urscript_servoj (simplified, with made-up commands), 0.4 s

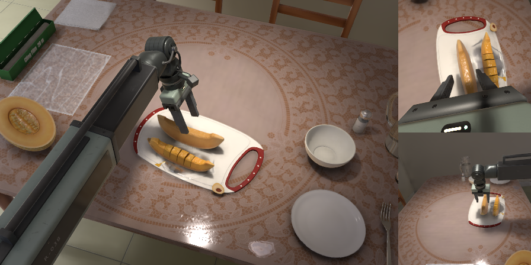R joints 47 199 -19 -91 -87, 481 -577 89, -25 -21 -94, -65 76 0, 64. Torso joints 581. Camera -211 -244 981, 56 -30 -78, -44 -90 3
servoj([0.8120, 0.199, -0.3336, -1.5865, -1.5191])
rq_move(107)
set_torso([0.581])

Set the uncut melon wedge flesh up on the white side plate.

servoj([0.8271, 0.193, -0.3347, -1.5794, -1.5395])
